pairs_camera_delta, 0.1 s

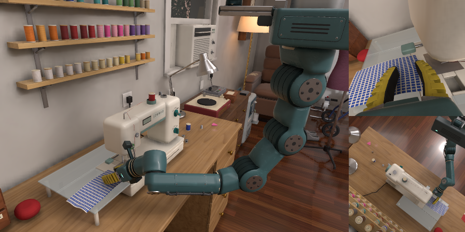R -233 219 865, -74 32 59, 50 -32 81, 44. Base. Camera 632, 3 -92 -38

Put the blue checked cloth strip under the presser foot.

position x=+1 y=+0 z=+2 rotation rx=-0.2 ry=+0.1 rz=+0.2 grip=-1 | base forward=+0 left=+0 turn_left=+0.0
